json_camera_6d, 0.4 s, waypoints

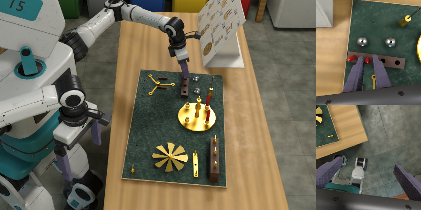R -208 146 1156, -2 69 72, -47 63 -62, 128. L 120 -139 1811, 22 64 74, 18 71 -68, 22. Base. Camera 2137, 2 -69 -72
{"right": {"position": [-0.208, 0.146, 1.156], "rotation": [0.884, 0.350, -0.310, -0.467, 0.631, -0.619], "gripper": 0.128}, "left": {"position": [0.120, -0.139, 1.811], "rotation": [0.959, -0.279, -0.040, 0.180, 0.714, -0.676], "gripper": 0.022}, "base": [0.000, 0.000, 0.000]}

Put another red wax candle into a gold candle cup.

{"right": {"position": [-0.208, 0.146, 1.156], "rotation": [0.884, 0.350, -0.310, -0.467, 0.631, -0.619], "gripper": 0.128}, "left": {"position": [0.120, -0.144, 1.807], "rotation": [0.959, -0.280, -0.041, 0.180, 0.714, -0.676], "gripper": 0.008}, "base": [0.000, 0.000, 0.000]}
